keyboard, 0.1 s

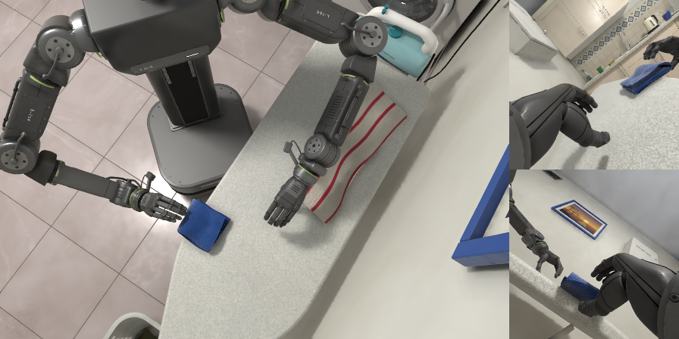R -201 1108 190, 91 18 -37, 16 -98 -7, 48, tips 12 10 105, 17 70 105, 3 71 105, -11 71 102, -22 70 93. L 42 1073 183, -36 85 -39, 45 53 72, 46, tips 13 -10 104, 18 -68 105, 3 -68 105, -10 -69 102, -23 -71 92. Camera 2003, -1 96 26, 100 1 0

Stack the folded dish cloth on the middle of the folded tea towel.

R> d4 s3 z2 L> x1
